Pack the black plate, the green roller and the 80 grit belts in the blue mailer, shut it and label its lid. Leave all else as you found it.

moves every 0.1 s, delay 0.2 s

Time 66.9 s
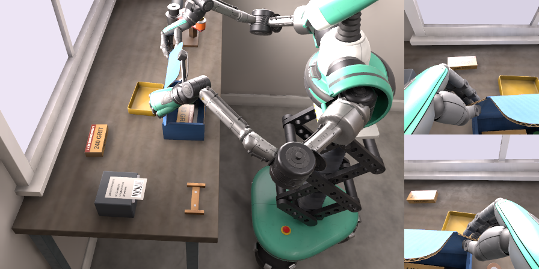C548 R473715536490579440405512531001t515536625i521552626m504554625r487555622l472554610e563718598 L471713476494579561596489524000t515463625i521449626m504446625r488445622l471447610e558689393

R506501498497516500500t502520493i500494497m501494497 L506500502502483500500r500502499
R506502497497517500500l501498499 L507501503503483499500
R506501497497517500500i499493497e500502496 L507501503504484500500l501501500e497498503
R506502497496516500500 L507501503504484501500
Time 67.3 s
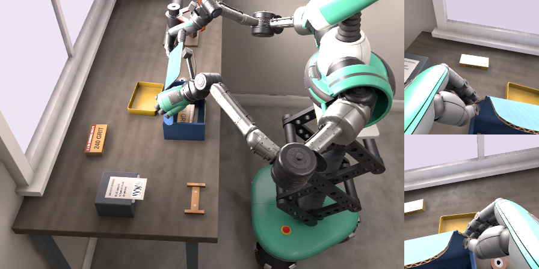C548 R475715536475577441415512552000t515539625i521552624m504554626r487555621l472553609e564721598 L473713477479577560587487547000t515461624i520448625m504446625r487446621l472447609e557689394

R506502497496516501500 L507501504504484501500
R507503496496516501500l499500500 L506502504504484501500
R506503496496516501500 L506502505504484501500
R506503496496516502500 L506502505504484502500
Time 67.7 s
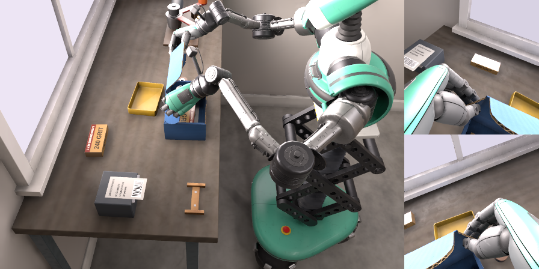C548 R477715535458573446433515572000t515540625i520553624m504554625r487555621l473553609e564722595 L476713478461573557572485568000t515461624i520448625m504446625r487446621l473447610e556689395

R506504495496516502500 L506502505504484502500
R505504495496515502500 L506503505504484502500
R505504495496515503500 L506503506504485503500e490502512
R505505495496515503500 L506503506505485503500e489502515
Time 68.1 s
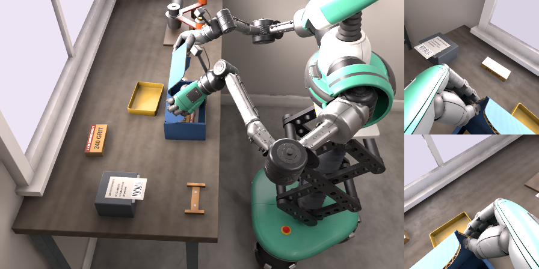C548 R479716534444568453449516584000t515540625i520553624m504554625r487555621l472553609e563725590 L477714478448569551556484581000t515461624i520448626m504446625r487446621l473448610e552691400

R505505494495515503500 L505503506505485503500e489504516
R505506494495515504500 L505504506505485504500t504483493i500511496l499501499e490506516
R506507495495514505500 L506505506505485506500e491507516
R508509495496513506500 L508506506505487507500e492510516
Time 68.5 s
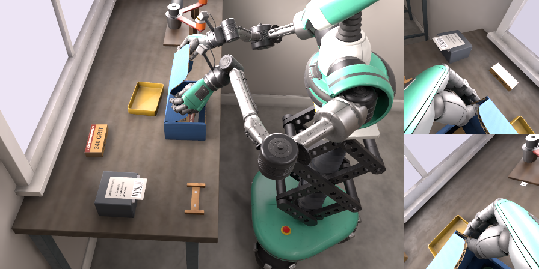C548 R481716532431562463468520593000t515540625i520553624m504554625r487555621l472553609e562728585 L479714480433562541538480591000t515461624i520448626m504446625r487446621l473448610e548693406

R509510495497511508500 L509508506504489508500e496525514
R509513496498507511500 L510510504503494511500e504539508
R510515498499502514500m500492496r501499500l501500500 L511512503501498514500e511542503
R511517499500500515500e527520508 L511514502501500516500e515541500
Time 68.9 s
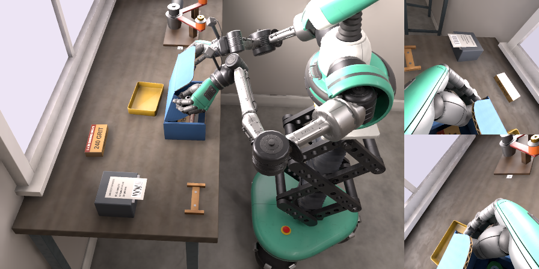C548 R484718531418551474483522596000t515540625i520553624m504554625r487555621l472553609e564732583 L483716481420551531523478595000t516461624i521448626m504446625r487446621l472449609e547702410

R510518499501499516500e531524505 L511516502501500516500e519540499
R510521499501499516500e533522506 L512518502500501516500e523540498
R509522500502498516500e534518507 L512519502499502517500e528539498
R509523500502498515500e534516507 L511520501499503517500e533540498
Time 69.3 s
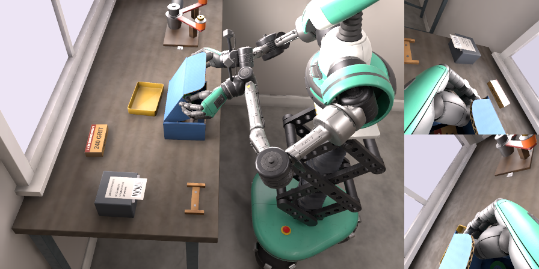C548 R490722531408529475479517596000t515539625i520552624m504554625r488555621l473553609e576741586 L488721480410530531527483595000t516461624i522448626m504446625r487446621l472449609e555719410

R510522499502498514500e531513506 L511519501499503515500e537539500
R505516499502498509500i500494498e520507503 L507513501499501509500e525525501
Le510509502
R498505499
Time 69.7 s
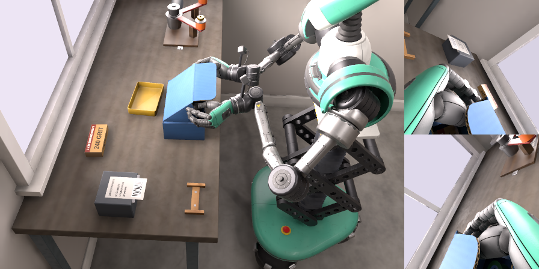C548 R495729531404508473474509596000t515540625i520553624m504554625r488555622l473553609e588746589 L493727480406509534533491594000t515461624i522448626m504446625r487445622l472448609e568734409

hold
Rt501514495i500495498m500494497 Lt502487496i499508497m500502500r500501499l501500500
R499504499t500505498i500498499m500498499r500499500 Lt501496499i500503499m500501500r500501500
Rt500499500i500501500m500501500r500501500l500501500e506505496 L500501501t500501500i500499500m500499500r500499500l500499500e505505501
R501504500t500499500i500501500m500501500r500501500l500502500 L502501501t500501500r500499500l499499500e508508501
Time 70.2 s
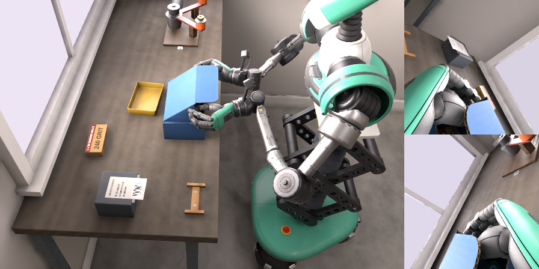C548 R495729531404507473473508596000t515539625i521553625m504555625r488555622l473553609e589746589 L493728480406507533532491594000t515462624i522448626m504446625r487445622l472448609e568734410

R504503501t500498500i500502500m500502500r500502500l500503500e510505497 L505500500t500501500i500498500m500498500r500498500l499498500e509508500
R513500504t500498500i500502500m500502500r500503500l500503500e513503503 L513499496t500502500i500498500m500498500r500497500l500497500e516510497
R522497508t500494500i500506500m500505500r500506500l500506500e516500511 L521497491t500506500i500493500m500494500r500494500l500494500e525512493
R520494515t500488499i500512501m500510500r500510500l499511500e515495518 L519495483500500500500t500512499i500486500m500489500r500492500l500486500e527508487
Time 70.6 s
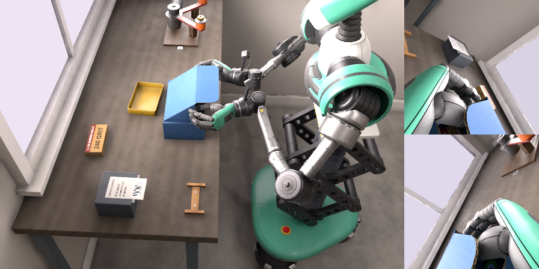C548 R496730531404508472473509596004t515537625i521555625m504557625r488557622l473555609e593748588 L495727480406508534533491594004t515464625i522446626m504444625r487444622l472447609e573738410

R513494523t500483498i500516500m500512499r500510500l500513501e515491522 L511495476t500516499i499484500m500488500r500487500l500482500e527501482
R504496533t500483499i500518500m500512499r500513500l500516501e524492521 L501497467t500517500i499485500m500487500r500484500l500484501e531497477
R497495538501500500500t500484500i500518500m500514500r500516500l500516500e530494517 L495499463499501500500t500517500i500483499m500486500r500481500l500484500e534495476
R490485529505497498500t500485500i500518500m500516501r500520500l500520499e512491515 L492501475496506499500t500516500i500482499m500484500r501486500l500482500e529493479
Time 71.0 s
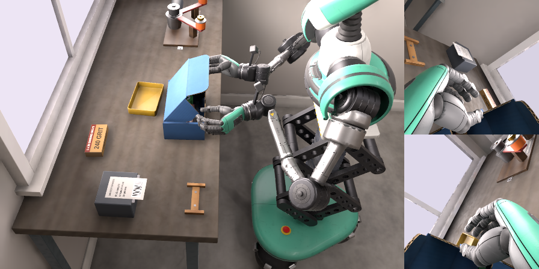C548 R503728542404508472473509596036t515519624i521572625m504570625r488570622l473571610e602745597 L501726469406508534533491594036t515480624i521429626m504430625r487429622l472428609e586739402

R484472515510494496500i500511500m500516500r500513500e490486516 L491502491492512498500t500510500m500485500r500487500l501486499e521492484
R482467508512492494500t500494500r500508499e480484515 L490503500490514498500e516492487
R483467506512492494500l500502499e478482514 L489504501489514498500l501498499e509487485
R485468503512493494500e477481513 L489504501489515498500
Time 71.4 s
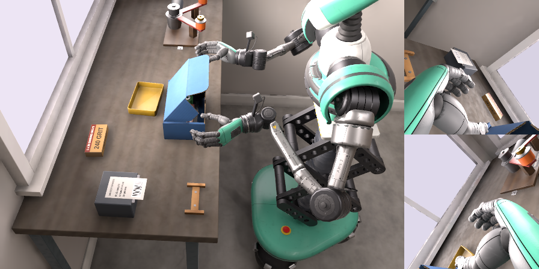C548 R498720550407515467467500594067t515505624i521588625m504587625r488588622l473590609e601739604 L498726463411513544545498589067t515495624i521412625m504413625r488413622l472410609e596736395

R487468500513493495500 L489503502489515498500
R490471496513492495500 L489502502490515498500
R493473494512492494500 L489503502490515498500
R496475491512492494500 L489502502489515498500
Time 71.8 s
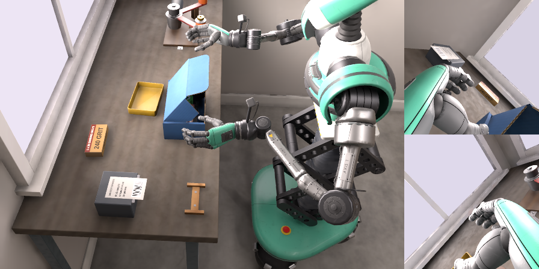C548 R492707551413530461456486589070t515504624i521589625m504590625r488590621l473588609e591732608 L494728465424524560563510577070t515495624i521411625m504411625r487410622l473411609e595726387

R497477488512492494500 L488502502489515497500
R499479484512492494500 L488502503489515497500
R501481482512492495500e476484497 L488502503489515497500
R502484481512492495500 L488501503489515498500
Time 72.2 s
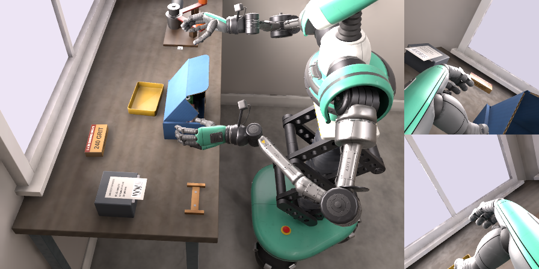C548 R490697546421545458444475579070t515504624i521589625m504590625r488590621l473588609e580726607 L489730467440537571579519558070t515495624i521411625m504411625r487410622l473411609e592717382

R503486479512492494500 L488501503489515498500
R503487477512492494500 L488502503489514497500
R503489476513492495500 L487501504489514497500
R504491474513492494500e475482489 L487501504489515498500
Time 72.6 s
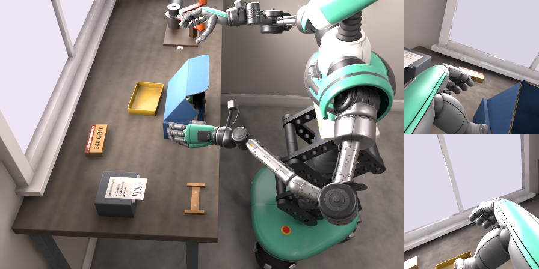C548 R492691537430559459433467566070t515504624i521589625m504590625r488590621l473588609e569720604 L485731468458551575591523535070t515495624i521411625m504411625r487410622l473411609e586709380

R504493473512492494500e476479488 L488501504489515498500
R504495473512492494500 L488501504489515497500
R503496473512492494500 L488501504489515497500
R502498473512492495500 L488501505489515498500
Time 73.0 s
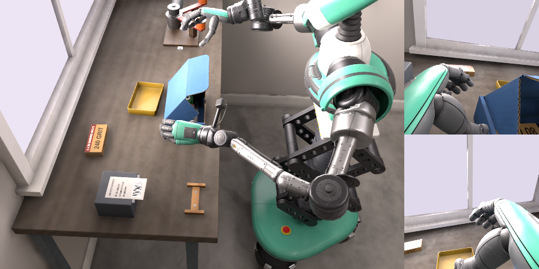C548 R493688526440572464423461551070t515504624i521589625m504590625r488590621l473588609e559712597 L480732471477564573597524510070t515495624i521411625m504411625r487410622l473411609e577700382

R502499472512492495500 L489501505489515498500
R501501472512492494500 L489501506489515498500
R499503472512492494500 L489502506489515498500
R498504473512492495500 L490502506489515498500
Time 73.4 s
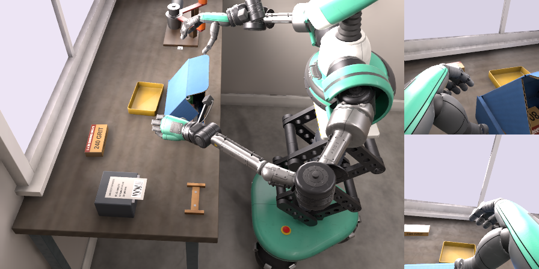C548 R495688514451582472415460534070t515504624i521589625m504590625r488590621l473588609e551706588 L475734472495576565597520484070t515495624i521411625m504411625r487410622l473411609e567696386

R498504474511492495500e488485481 L490502506489515498500
R497505475511492494500 L490502506489515498500
R497505477511492495500 L491502506490514498500
R498503485507495497500 L495501503494509499500
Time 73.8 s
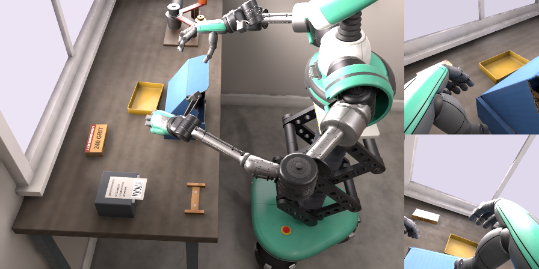C548 R494690503461590482408463516070t515504624i521589625m504590625r488590621l473588609e545700578 L471735474511585551591512460070t515495624i521411625m504411625r487410622l473411609e557697395

hold
hold
hold
R499508501500499499500 L503504504500498501500
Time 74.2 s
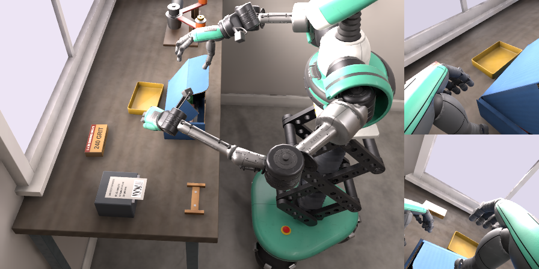C548 R493692498465593488406466507070t515504624i521589625m504590625r488590621l473588609e544698575 L470736475518588543586507449070t515495624i521411625m504411625r487410622l473411609e554697398

R498518501500498498500 L506510507499496501500
R500523501499498498500 L506516505
R502524501499499498500 L505518503e503503498
R504522501 L505516501
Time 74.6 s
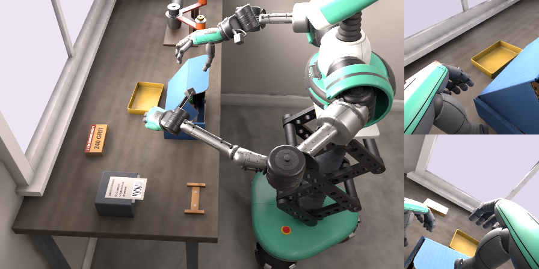C548 R493697498467594488405468506070t515504624i521589625m504590625r488590621l473588609e545702577 L471739477515589543588508452070t515495624i521411625m504411625r487410622l473411609e555697397

R506518500 L505511500
R506517500501500499500 L505506499
R506518500 L505502500
R506519500500500499500 L505501500
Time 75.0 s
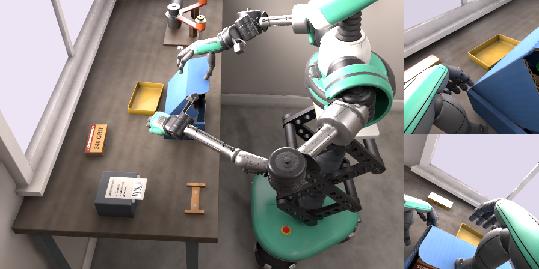C548 R495706498469594487405469505069t515505624i521589625m504590625r488590621l473588609e547707579 L473745477515589543588508453070t515495624i521411625m504411625r487410622l473411609e556698396

R505518500e505507506 L504500500
R502518500500500499500e504505506 L502500500
R499518500500500499500
R495519500500500498500 L501500500
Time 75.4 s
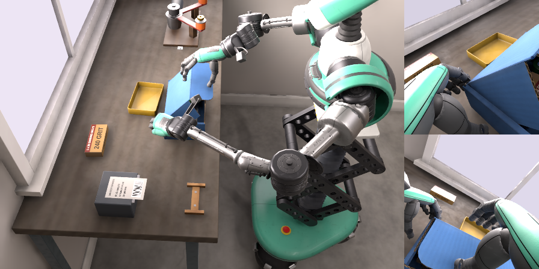C548 R498714498470595487404471505070t515504624i521589625m504590625r488590621l473588609e549710581 L475745477515589543588508453070t515495624i521410625m504411625r487410622l473411609e557698395

R492518500500499498500t499502501 Li500502501
R490517500500499498500
R488515500500500497500t500504501
R486515500500500496500t500505500 Li501503500
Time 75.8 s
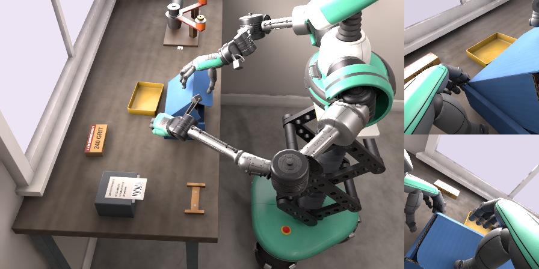C548 R496721498474596487403474504073t515501624i521589625m504590625r488590621l473588609e551713582 L475745477515589543588508453071t515495624i521409625m504411625r487410622l473411609e557698395

R485514500500499496500t500506500 Li501504500
R488515501500499496500
R492515500499499497500t500505500
R498515500499500498500
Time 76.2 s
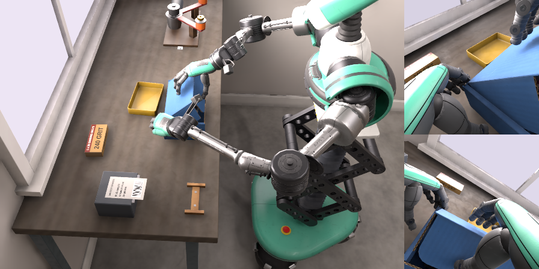C548 R490728498480597487402481503071t515503624i521589625m504590625r488590621l473588609e551714580 L475745477515589543588508453070t515495624i521410625m504411625r487410622l473411609e557698395

R503514500500500498500 Li500504500
R505513500500500497500t500505501
R506514500500499495500m500498501
R505513500i499500501m500496502 Li501505500
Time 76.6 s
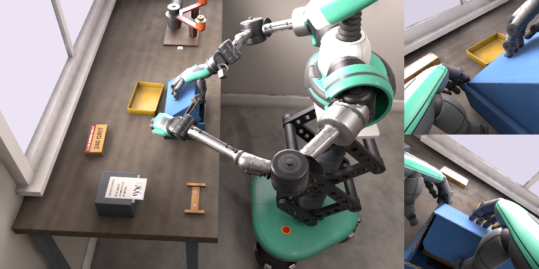C548 R490733498484598486401484503072t515504624i521590625m504592624r488591621l473588609e552716581 L475745477515589543588508453070t515495624i521410625m504411625r487410622l473411609e557698395

Rt500504500i499498500m500498501r500498501l499502499
Rt500507500i500495500m500497501l499499500
Rt500508500i500494500
R501506500500500498500i500495500r500499500l499502499 L500498500t500497500i500504500m500503500r500502500l499500500
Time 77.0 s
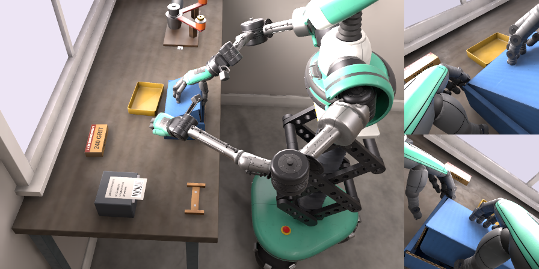C548 R492735498486598486401486502074t515503625i521589625m504594625r488591621l473587610e552717581 L475745477515589543588508453070t515495624i521410625m504411625r487410622l473411609e557698395

R504508499500501502500t500504501i500499501m500498501r500501500l499505498e502501503 L498492501t500491500i500502500m500508500r500508500l499506500
R507510499500502506500t500497501i500505501m500502501r500505500l500508497 L494485500t500488500m500512500r500512500l499509500
R509510499500502508500t501492500i500510500m500504500r500505500l499515495 L490476493500499501500t500488500i500501500m500512500r500512500l500508499
R510508498500501508500t501493500m500503500r500505500 L488473485500498502500t500490500m500512500r500512500l500509499
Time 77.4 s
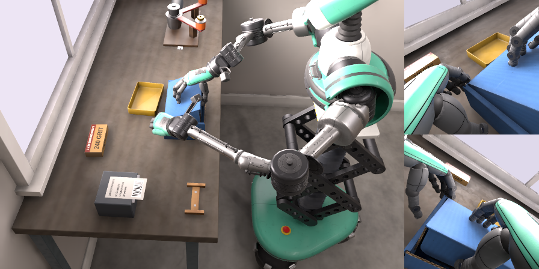C548 R493736498481597487402482503075t514503625i521590626m504595625r488592621l473585610e553718582 L475743477515589543588508453061t515490624i521411625m504416625r487415622l473416610e557697396

R512499498500501509500t501493499i500507499m500502500r499505500 L491481474498494507500t500491500m500510500r500511500l500509500
R516491498500502511500i500502500 L496493463496491511500t500492500m500505500r500506500l500505500
R524486498500502511500t500499500 L500498459495490513500t500498500m500503500r500504500l500504500e528492475
R529489499500501509500t500501500 L501500459495489514500i500502501m500501500r500498500l500498500e529492477
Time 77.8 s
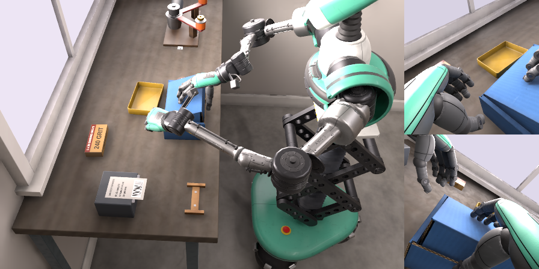C548 R498736497465593488406466505092t515493624i521600625m504600625r487600621l473597606e556720584 L470734466503591541590515460040t515476624i521412625m504431626r487431622l473428609e561694391

R526500500500501506500r500499500 L500500460495489514500t500497499i500505500m500503499l500498500
R519511500500501503500 L500501461495489514500t500499500i500503500m500501500r500501500l500501500
R512519499 L499501461496489514500t500498500i500507500
R509523499e506506503 L499501460496489514500i500511500
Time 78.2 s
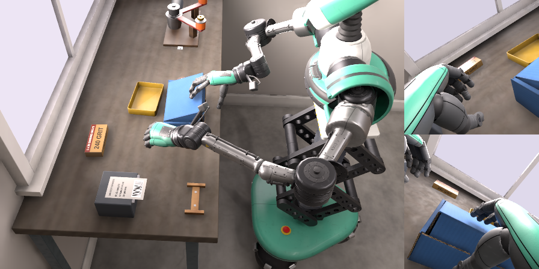C548 R508735497456589488410457507090t515494624i521600625m504600625r487600621l473598606e558723585 L469734450480592533591530472035t515474624i521415625m504433625r487429622l473427609e574692382

R506522500m500497500e505505503 L499501460495489514500i500512500
R503518500e504505502 L500501460495489514500i500512500
R502515500m500496500r501498501 L499501460495489513500t500495499i500500499m500501499
R501512500m499495500 L498501461495489513500t501488497i500501499m500503499
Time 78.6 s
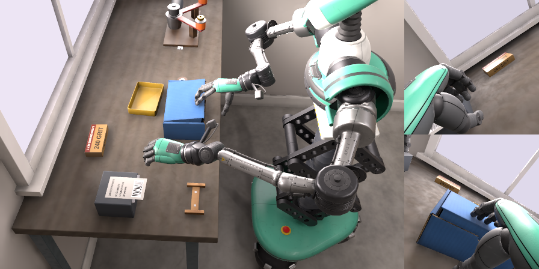C548 R511743497456589488410456507092t515494624i521600625m504602625r487601621l473598606e560726586 L468735432456587522587547484029t515474624i521427625m504433625r487432622l473430609e585692377

R500507500r500499500 L498501461495489514500t500501500i500501500m500499500
Rm499494501 L499501463495490514500t500499500i500505500m500501500
L499500477497494509500t500496499i500507500m500502500
Rm500492502 Lt500504501i500502500m500499500
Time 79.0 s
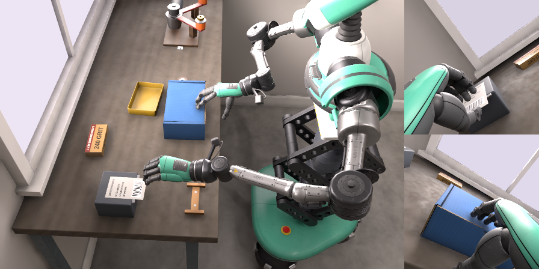C548 R511747497455589488411456507092t515494624i521600625m504603624r488600622l473598606e561726586 L467735414437577507577563494022t515469623i521430625m504434625r487432622l473430609e592693375

hold
Rm500491501 L499501501
R499502501t500503500i500497500m500493501r500496500l500497501
R500493500500497498500t500509500i500492500m500490500r500491500l500492503 L496505501500499500500
